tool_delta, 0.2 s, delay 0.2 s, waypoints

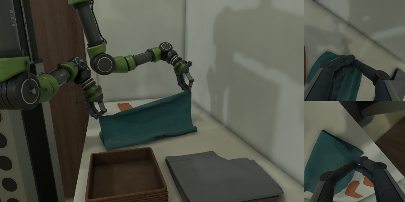R -249 345 955, 4 96 29, -87 -11 49, 0, tips 0 -2 140, 12 2 143, -12 5 144. L 187 280 1161, 36 93 -8, 54 -28 -80, 0, tips 0 4 141, 12 -8 144, -12 -8 144. Base. Camera 469, -1 28 96, 100 3 0

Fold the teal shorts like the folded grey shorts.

R490517536502505487501t500512493i500490495m500487493 L503446536498496499500t500484491i500514494m500514494 B500500500
